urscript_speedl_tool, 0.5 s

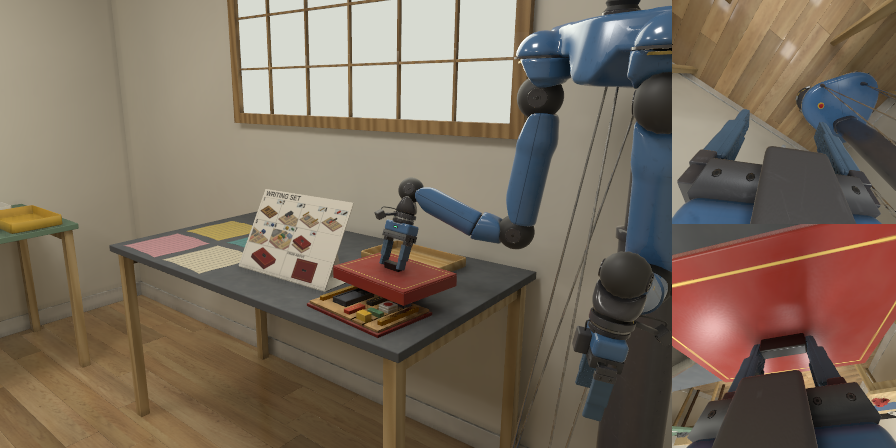R 159 530 1606, -26 94 -21, 63 0 -77, 60. L 424 530 872, -15 99 5, 28 -1 96, 94. Base. Camera 654, 0 25 97, 100 2 0

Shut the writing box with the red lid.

speedl(in_tool([-0.147, 0.002, 0.078, -0.02, 0.00, -0.05]), a=5) # right
rq_move(120) # right
speedl(in_tool([0.000, 0.000, 0.000, 0.00, 0.00, 0.00]), a=5) # left
rq_move(0) # left
set_base([0.000, 0.000, 0.000])
